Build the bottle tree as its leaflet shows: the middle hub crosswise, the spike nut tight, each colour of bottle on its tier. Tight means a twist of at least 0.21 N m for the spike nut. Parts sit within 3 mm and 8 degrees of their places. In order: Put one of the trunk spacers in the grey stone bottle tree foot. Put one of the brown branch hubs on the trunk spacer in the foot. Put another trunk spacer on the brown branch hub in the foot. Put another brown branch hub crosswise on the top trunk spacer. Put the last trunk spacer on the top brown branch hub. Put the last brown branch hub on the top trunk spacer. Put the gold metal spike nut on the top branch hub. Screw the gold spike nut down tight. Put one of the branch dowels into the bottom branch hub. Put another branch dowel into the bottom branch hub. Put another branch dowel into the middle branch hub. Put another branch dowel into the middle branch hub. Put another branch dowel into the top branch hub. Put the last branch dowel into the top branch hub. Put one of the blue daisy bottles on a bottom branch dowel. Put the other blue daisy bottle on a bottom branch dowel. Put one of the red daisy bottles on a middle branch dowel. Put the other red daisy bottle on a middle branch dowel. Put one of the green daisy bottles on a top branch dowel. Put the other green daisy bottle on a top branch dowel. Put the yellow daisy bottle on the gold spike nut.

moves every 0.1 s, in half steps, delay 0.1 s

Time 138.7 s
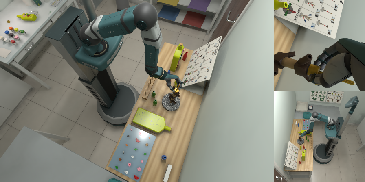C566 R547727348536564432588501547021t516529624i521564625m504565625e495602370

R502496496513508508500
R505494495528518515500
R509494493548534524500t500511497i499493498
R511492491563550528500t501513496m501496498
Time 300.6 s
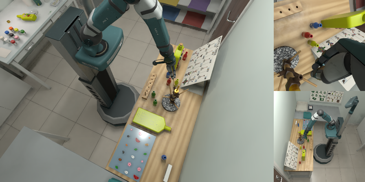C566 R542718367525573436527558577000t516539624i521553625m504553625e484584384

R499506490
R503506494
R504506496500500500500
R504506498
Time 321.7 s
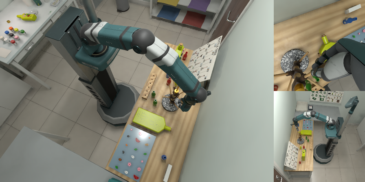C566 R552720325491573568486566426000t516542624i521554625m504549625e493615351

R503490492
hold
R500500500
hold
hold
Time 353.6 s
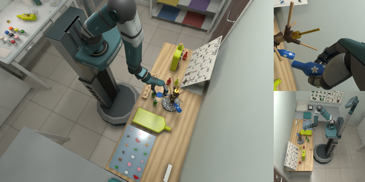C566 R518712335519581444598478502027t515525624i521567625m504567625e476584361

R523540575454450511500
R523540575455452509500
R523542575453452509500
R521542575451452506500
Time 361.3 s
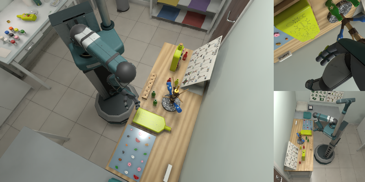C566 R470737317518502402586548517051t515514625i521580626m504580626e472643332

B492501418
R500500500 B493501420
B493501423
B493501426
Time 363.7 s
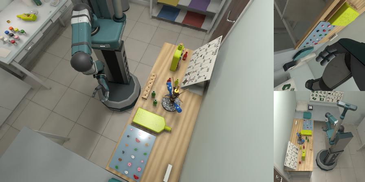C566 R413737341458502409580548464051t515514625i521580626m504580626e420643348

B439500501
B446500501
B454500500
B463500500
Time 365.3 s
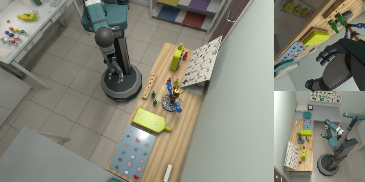C566 R440737373477502403586548481051t515514625i521580626m504580626e443643384

R500500500500500500500 B513501568
B513501573
B514501577
R502500502 B514501580
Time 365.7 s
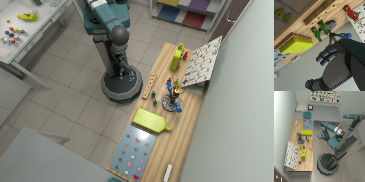C566 R463737375498502400588548500051t515514625i521580626m504580626e463643387

B515501582
B515501583
B515501584
B515501584
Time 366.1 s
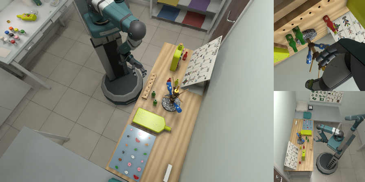C566 R488737383523502403585548521051t515514625i521580626m504580626e485643395

B515501583
B515501581
B514501579
B513501576
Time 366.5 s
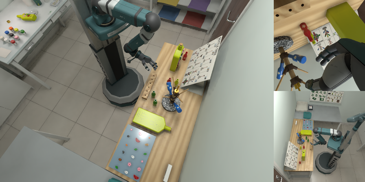C566 R510737398546502411577548542051t515514625i521580626m504580626e505643408

B513501572
B512501567
B511501562
B510501556
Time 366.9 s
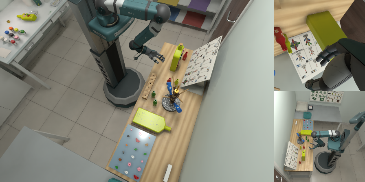C566 R526737414564502423567548557051t515514625i521580626m504580626e518643424

R498498500 B509501550
B508501543
B507501536
B505501529
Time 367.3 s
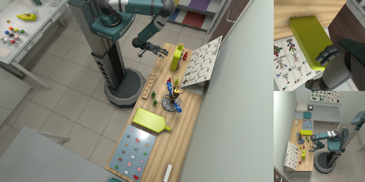C566 R534737427574502433558548566051t515514625i521580626m504580626e526643436

B504501521
B502500513
R500500498
hold
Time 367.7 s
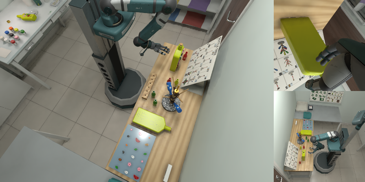C566 R537737432578502437554548569051t515514625i521580626m504580626e529643442

hold
hold
R514506520512498501500
R527512541526494503500
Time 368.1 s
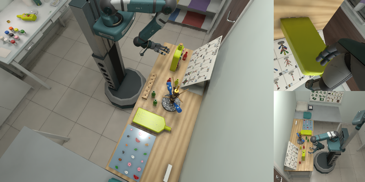C566 R537737433578503437554547569051t515514625i521580626m504580626e529643442

R543518565536494504500
R553524581545494507500
R562528588551496510500
R566534590551498514500
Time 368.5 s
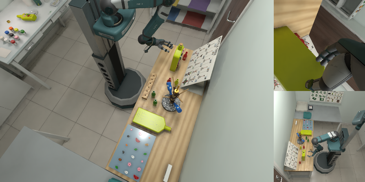C566 R547742447580523444550527582051t515514625i521580626m504580626e529638453

R573540585548502516500
R578550574546506517500
R583562550538510519500
R582570526528514517500
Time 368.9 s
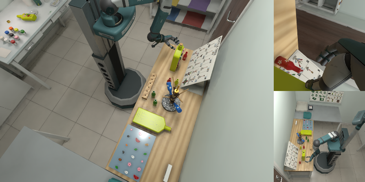C566 R564753463574549454552503586051t515514625i521580626m504580626e528635464

R572570500516512514500
R556562484507510511500
R539546480503508508500
R524530485
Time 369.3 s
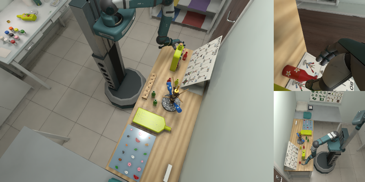C566 R578768462565561454559499581051t515514625i521580626m504580626e528643462

R511514491500502502500
hold
hold
hold
R510518497
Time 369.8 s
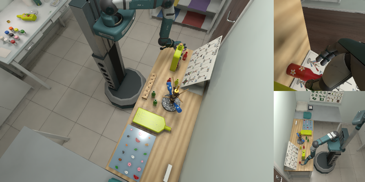C566 R580770460563562453560500580051t515514625i521580626m504580626e529647460

R521536494500502500500
R526542487
R526538483500504500500
R520530484500504500500
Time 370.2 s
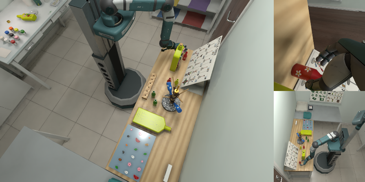C566 R584776459562562452561500579051t515514625i521580626m504580626e528653459

R516520488
R509510493
hold
hold
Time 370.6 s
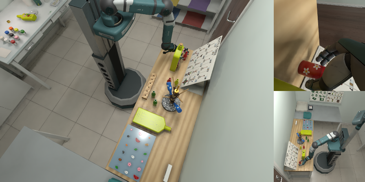C566 R587781456561561450563500578051t515514625i521580626m504580626e528658457

hold
Rt500507500i500495500m500494500
hold
Ri500494500m500494500
Rt500504500i500494500m500494500
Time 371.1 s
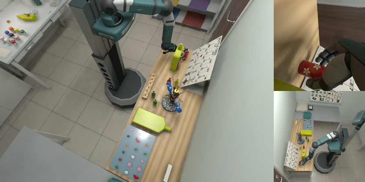C566 R587781456561561450563500578042t515519625i521576626m504575626e528658457

Rt500504500i500494500m500494500
Rt500504500i500494500m500494500
Rt500505500i500493500m500494500
Rt499500500i500498500m500494500
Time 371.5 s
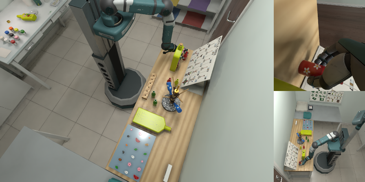C566 R587781456561561450563500578031t516523625i521569626m504568626e528658457

Rt500504499i500497499m500499499
Rt500507499i500497499
R496490504504502502500t500509499i500495499m500498499
R489470509511506505500
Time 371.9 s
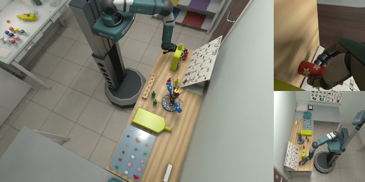C566 R587781456561561450563500578029t515523625i521567626m504567626e528658457

R480462520523512511500t500507499
R464468530538520521500
R457476537547528526500
R457480539549532528500
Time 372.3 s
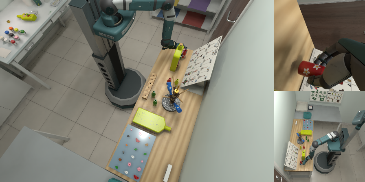C566 R582775461551574457570493571028t515523625i522567626m504567626e529648459

R464486532549536528500
R475492523547542528500
R486498513545544525500
R498504504542546523500
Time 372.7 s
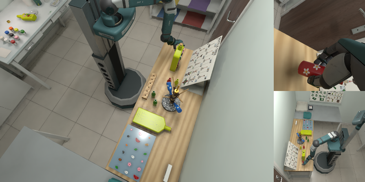C566 R574773468525594478588487546028t515523625i522567626m504567626e528638462

R506506497540548521500
R509508493540550519500
R509520493534546516500
R507536493523534513500
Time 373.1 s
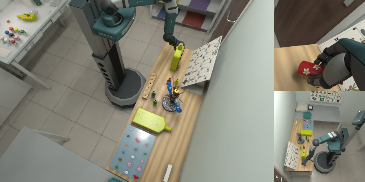C566 R573775469506600503599494509028t515523625i522567626m504567626e528637460

R505540495511516507500t501507498
R502532498500500502500
R500520500492488501500
R498512502488484501500
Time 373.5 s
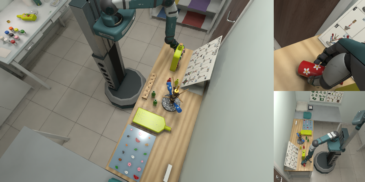C566 R574782469501599512600500494029t515523625i522567626m504567626e529644459

R498510502488482499500
R500506502486480498500
R500504502486480498500
R498504502486480498500
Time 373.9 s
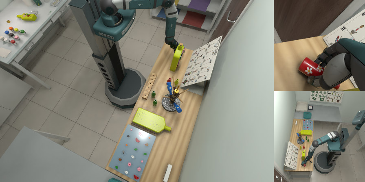C566 R574784469500600503600500507029t515523624i521567626m504567626e529645460

R498504502486480496500
R500502502486480496500
R498502502486482498500
R498504502486482498500
